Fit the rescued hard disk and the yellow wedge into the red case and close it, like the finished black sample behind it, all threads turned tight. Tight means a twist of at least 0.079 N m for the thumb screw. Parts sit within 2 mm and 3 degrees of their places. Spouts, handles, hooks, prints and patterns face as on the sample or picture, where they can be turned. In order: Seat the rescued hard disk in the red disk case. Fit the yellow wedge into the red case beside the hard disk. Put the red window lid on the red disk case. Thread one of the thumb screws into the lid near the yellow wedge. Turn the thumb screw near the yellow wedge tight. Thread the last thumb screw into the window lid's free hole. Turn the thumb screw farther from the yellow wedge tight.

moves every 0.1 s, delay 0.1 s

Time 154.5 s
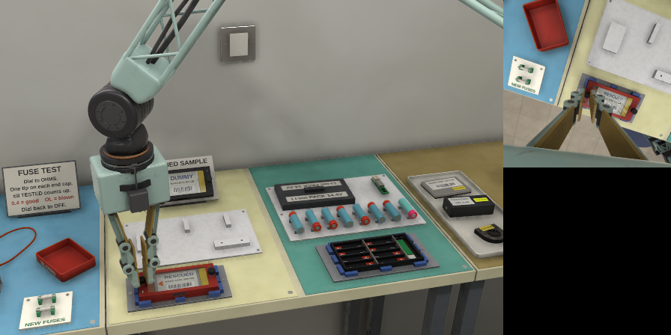C528 R444681481500600500594500534013e522509465

R500500500500541500500
R501500500500541500500
R501500500500541500500
R500500500500541500500
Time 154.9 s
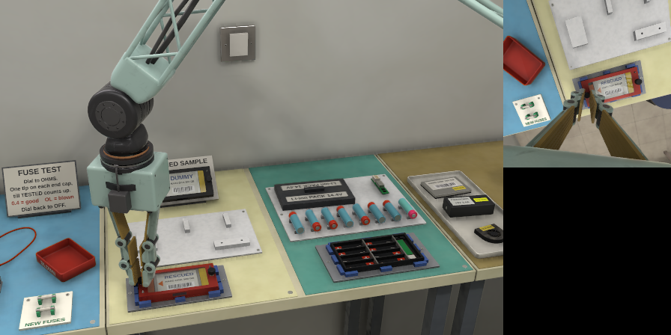C528 R444681481500600500597500474013e522509465

R500500500500541500500
R500500500500541500500
R500500500500541500500
R500500500500541500500
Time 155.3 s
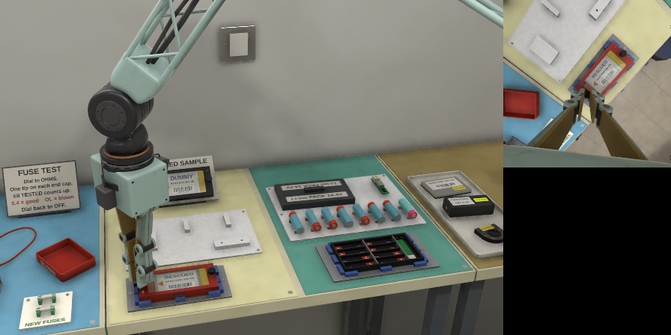C528 R444681481500600500558500419013e522509465

R501500500500541500500
R501500500500541500500
R500500500500541500500
R500500500500541500500
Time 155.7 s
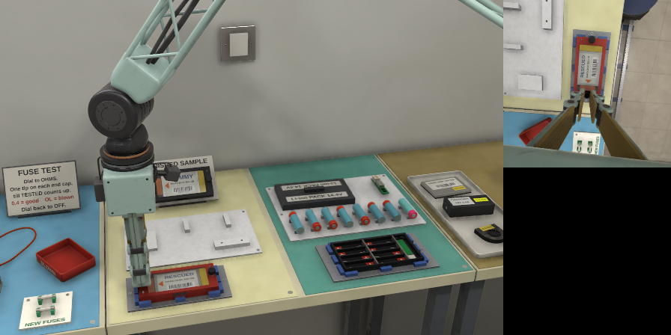C528 R444681481500600500509500400013e522509465

R500500500500541500500
R500500500500541500500
R500500500500541500500
R500500500500541500500
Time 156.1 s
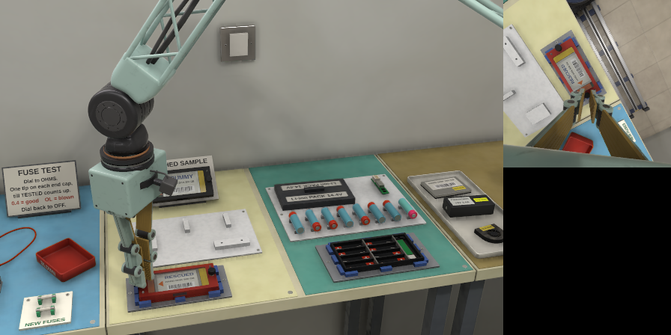C528 R444681481500600500450500413013e522509465

R500500500500542500500
R500500500500541500500
R500500500500541500500
R500500500500541500500
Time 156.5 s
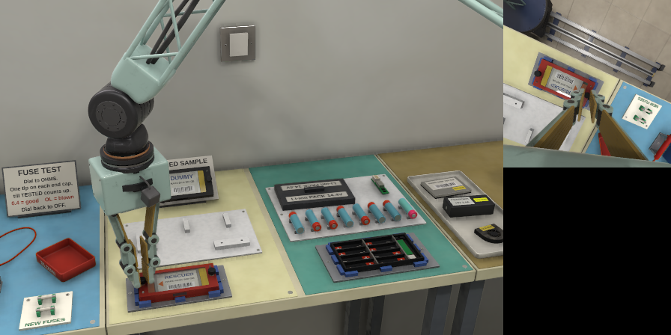C528 R444681481500600500410500457013e522509465

R500500500500541500500
R500500500500541500500
R500500500500541500500
R500500500500541500500
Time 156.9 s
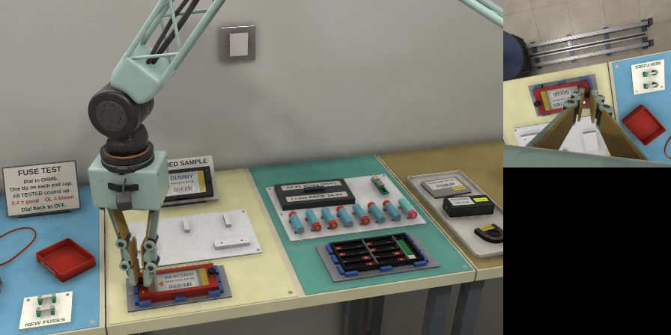C528 R444682481500600500401500517013e522509465

R500500500500541500500
R500500500500541500500
R500500500500541500500
R500500500500541500500
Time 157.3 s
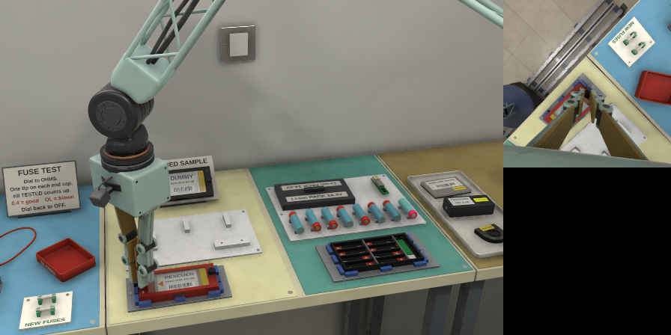C528 R444682481500600500429500570013e522509465

R500500500500541500500
R500500500500541500500
R500500500500538500510
R500500500500524500509
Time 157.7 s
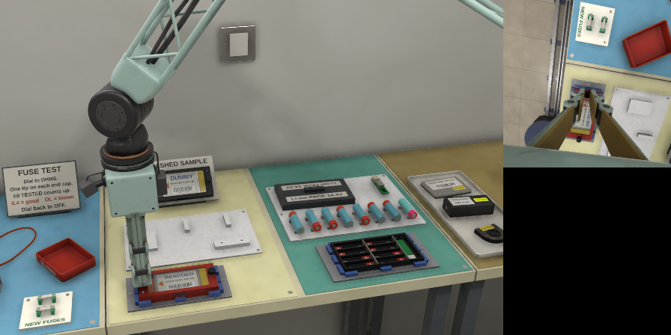C528 R445682481500600500482500598013e522509465

R500500500500509500500
hold
hold
hold
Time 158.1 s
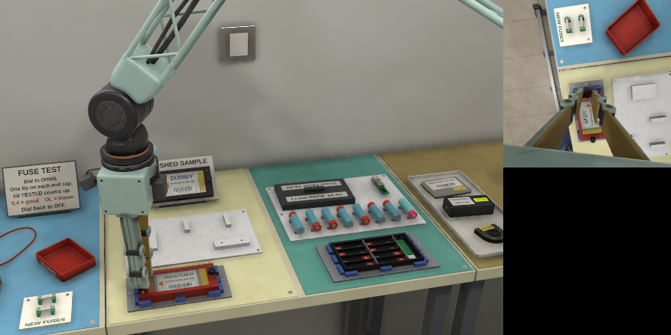C528 R445682481500600500504500600023e522509465

R500500500500483500500
R500500500500466500500
R500500500500459500500
R500500500500459500500
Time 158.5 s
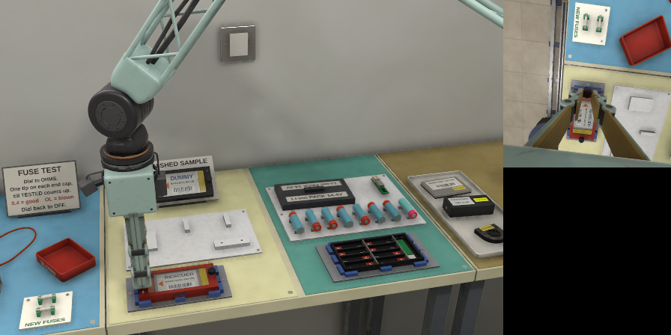C528 R444682481500600500473500596023e522509465

R500500500500458500500
R500500500500458500500
R500500500500459500500
R500500500500459500500
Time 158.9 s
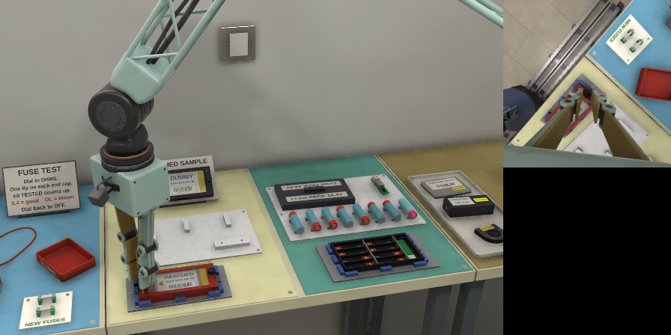C528 R444682481500600500422500562023e522509465

R500500500500459500500
R500500500500459500500
R500500500500459500500
R500500500500459500500
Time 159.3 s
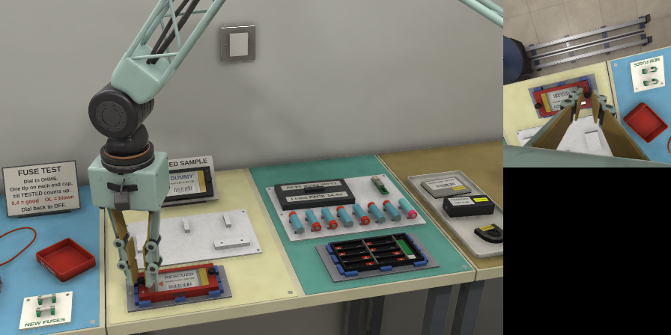C528 R444682481500600500400500506023e522509465

R500500500500459500500
R500500500500459500500
R500500500500459500500
R500500500500459500500
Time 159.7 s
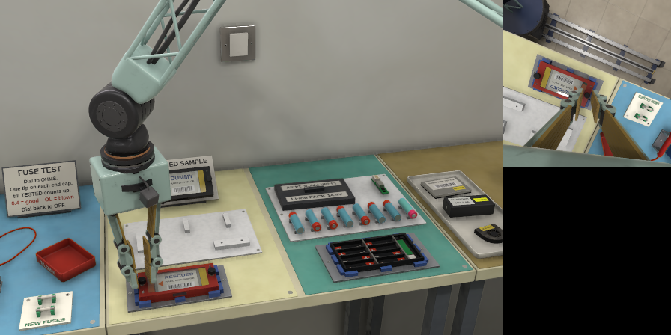C528 R444682481500600500414500448023e522509465

R500500500500459500500
R500500500500459500500
R500500500500459500500
R500500500500459500500
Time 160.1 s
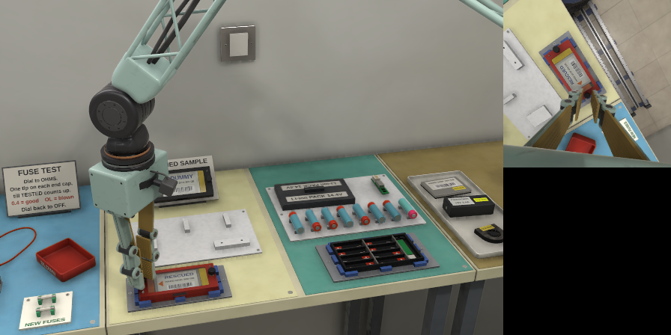C528 R444682481500600500460500408023e522509465

R500500500500459500500
R500500500500459500500
R500500500500459500500
R500500500500459500500
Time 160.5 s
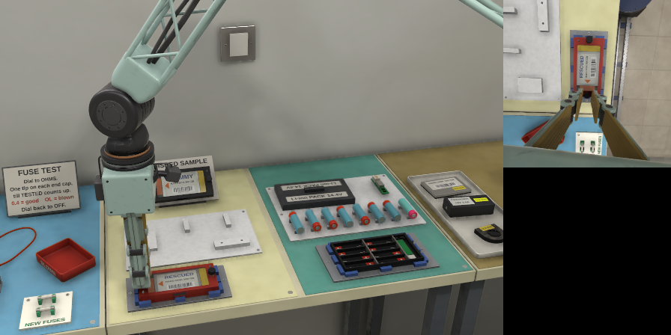C528 R444681481500600500520500402023e522509465

R500500500500459500500
R500500500500459500500
R500500500500459500500
R500500500500459501500
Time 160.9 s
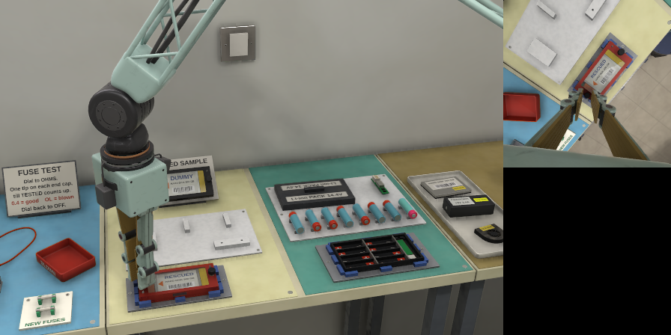C528 R444681481500600500572500431023e522509465

R500500500500459501500
R500500500500459500500
R500500500501460500500
R500500500500473500500
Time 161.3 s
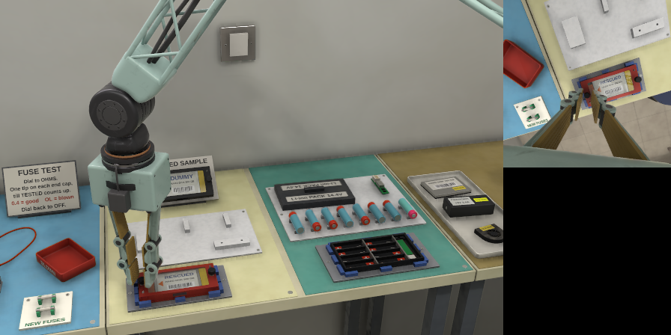C528 R444682481500600500599500485023e522509465

R500499500500489500500
hold
R500500500500500500487
hold
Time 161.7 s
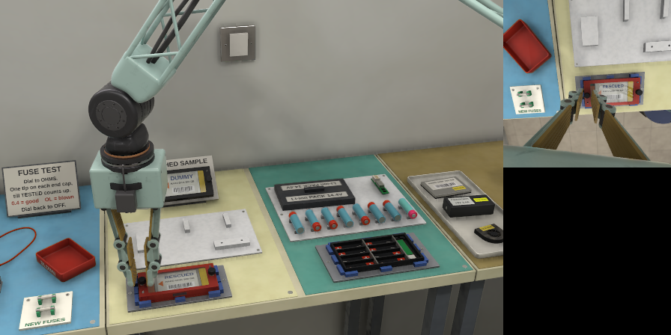C528 R444681481500600500600500502023e522509465

R500501500
hold
hold
hold
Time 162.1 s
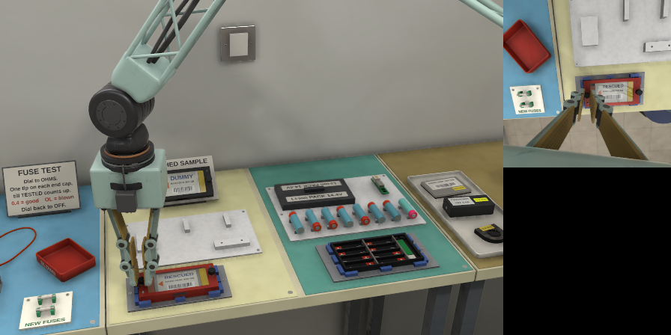C528 R444681481500600500600500502013e522509465

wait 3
R500502500500503500500
R500502500500518500500
R500502500500533500500
R500502500500540500500
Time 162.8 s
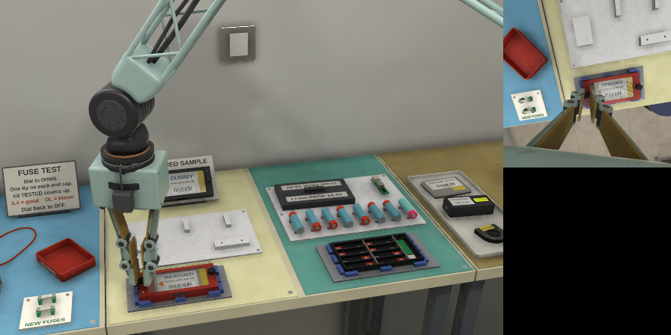C528 R444681481500600500599500485013e522509465

R500502500500542500500
R500502500500542500500
R500502500500542500500
R500502500500543500500
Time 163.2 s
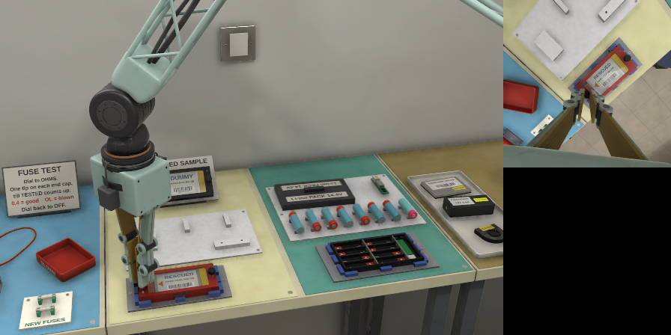C528 R445681481500600500572500431013e522509465

R500502500500542500500
R500502500500542500500
R500502500500542500500
R500502500500542500500
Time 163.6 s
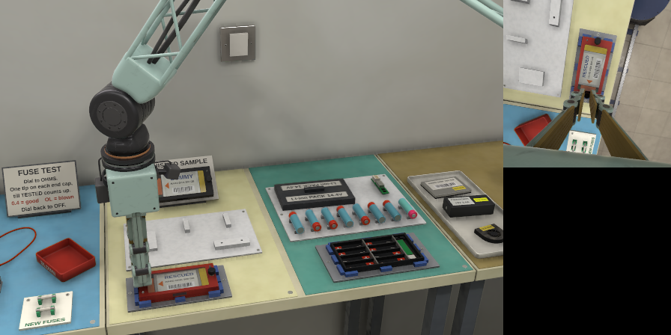C528 R445681481500600500519500402013e522509465

R500502500499542500500
R500502500499542500500
R500502500500542500500
R500501500500543500500
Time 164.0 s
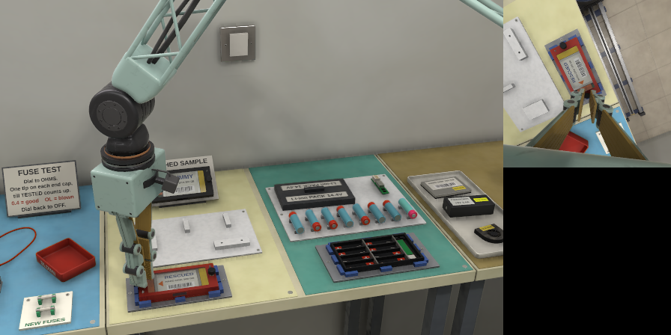C528 R445681481500600500459500409013e522509465

R500501500499543500500
R500501501500542500500
R500501500500542500500
R500501500500542500500
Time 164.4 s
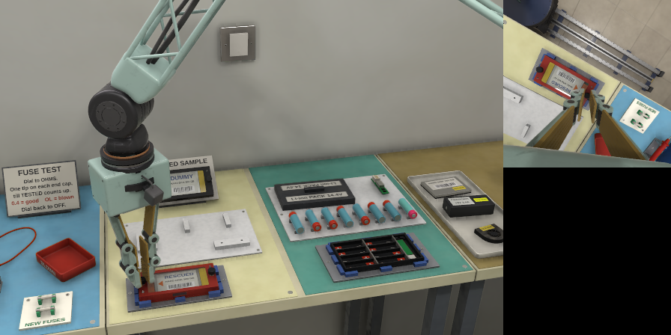C528 R444681481500600500413500450013e522509465

R500501500500542500500
R500501500500541500500
R500501500500541500500
R500501500500542500500
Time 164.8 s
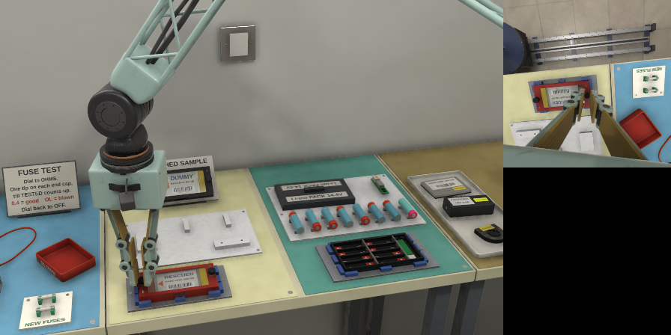C528 R444681481500600500400500509013e522509465

R500501500500543500500
R501501500500543500500
R501501500500542500500
R501501500500542500500
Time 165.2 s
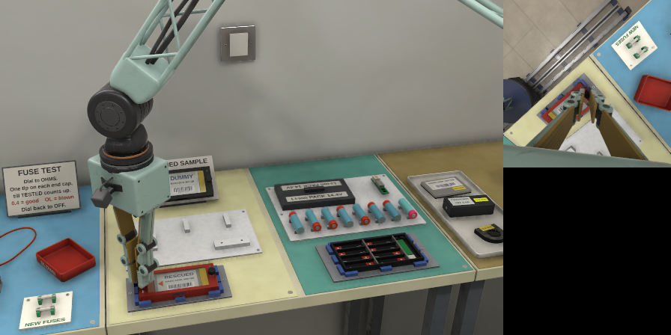C528 R444681481500600500424500565013e522509465

R501501500500543500500
R501501500500543500500
R501501500500540500500
R500501500500526500500
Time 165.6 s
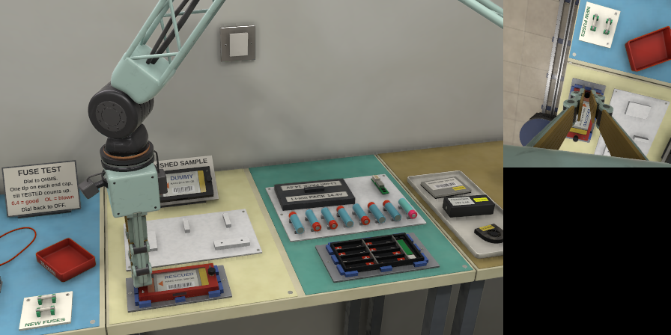C528 R444681481500600500475500597014e522509465

hold
hold
hold
hold
R500501500500507500500
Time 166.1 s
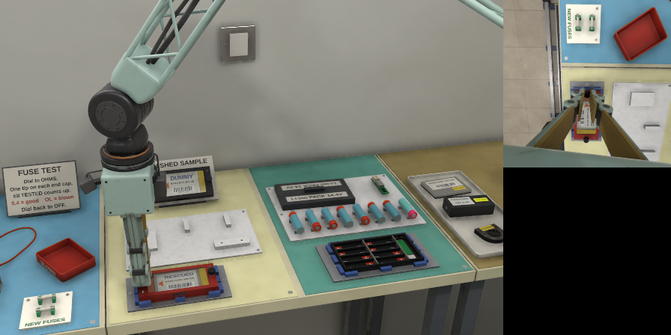C528 R445682481500600500490500600013e522509465

R500501500500513500500
R500501500500510500500
hold
hold
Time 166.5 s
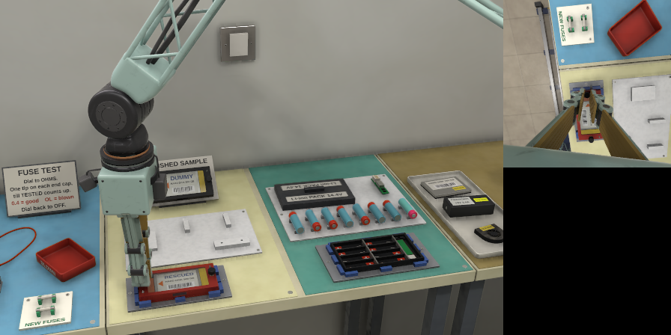C528 R445682481500600500501500600013e522509465

R500501500500501500500
hold
hold
R500501500500500500510
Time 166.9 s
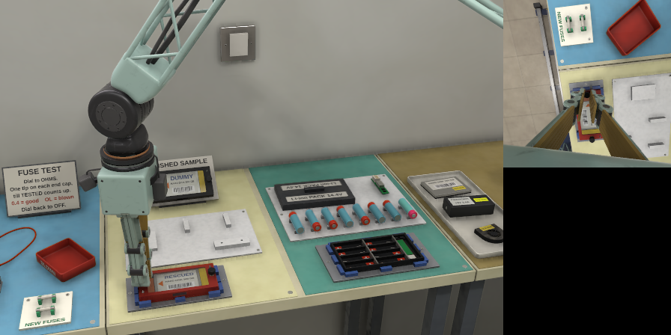C528 R445682481500600500503500600013e522509465

hold
hold
hold
R499497500
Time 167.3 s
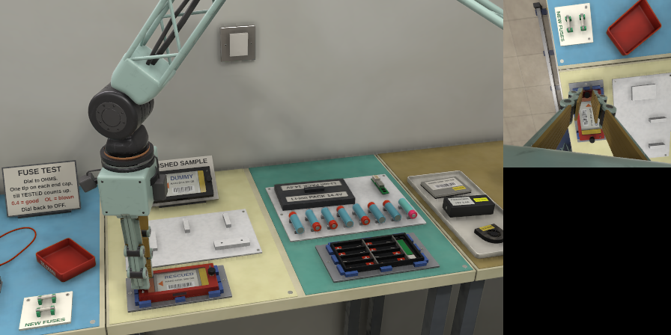C528 R445682481500600500503500600024e522510465

R499492500
R500483500
R501473500
R500467500
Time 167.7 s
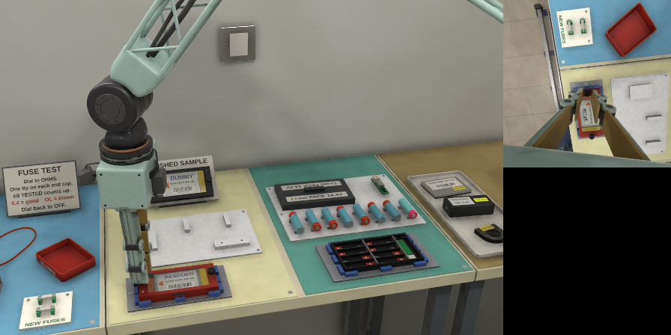C528 R444677481500600500503500600024e523507465

R500465500
R500471500
R500479500
R499489500
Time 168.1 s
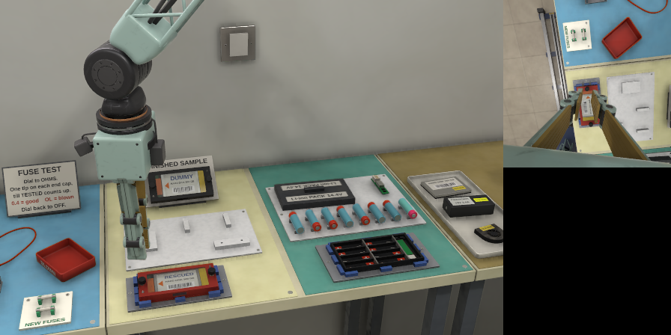C528 R445663481500600500502500600024e529498463

hold
hold
hold
R500500500
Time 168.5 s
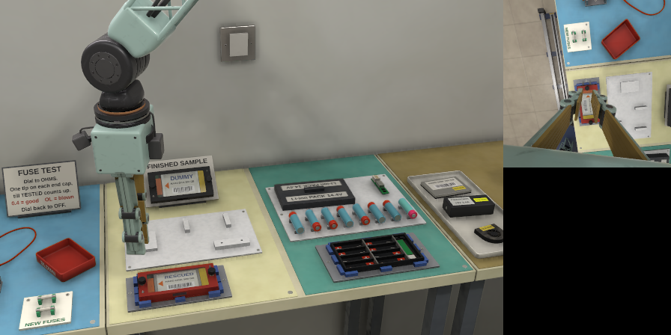C528 R444662481500600500502500600024e530497463

hold
hold
hold
hold
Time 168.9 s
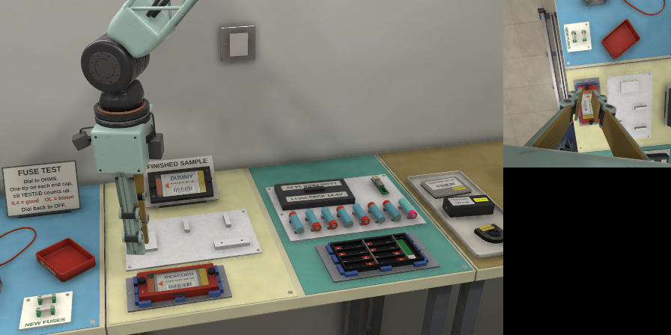C528 R444662481500600500502500600024e529497463

hold
hold
hold
hold
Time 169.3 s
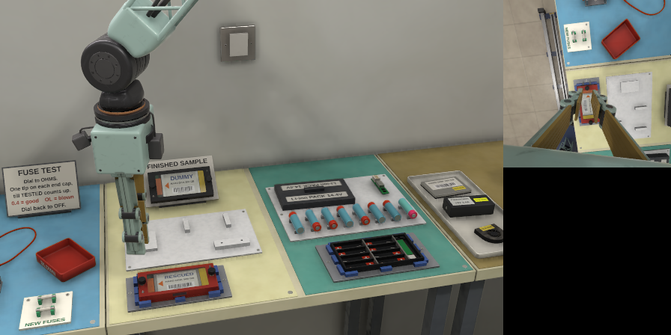C528 R444662481500600500502500600024e529497463

done
